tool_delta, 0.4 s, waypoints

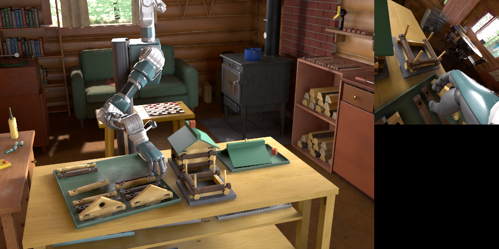R -137 732 1456, -1 100 -3, 78 -1 -63, 27, tips 15 25 124, 24 67 126, 7 68 126, -10 40 66, -22 39 60. Base. Camera 810, -1 34 94, 100 2 0

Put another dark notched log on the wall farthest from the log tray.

R464451517501503551500t500500500i500500500m500500500r500500500l500500500 B500500500
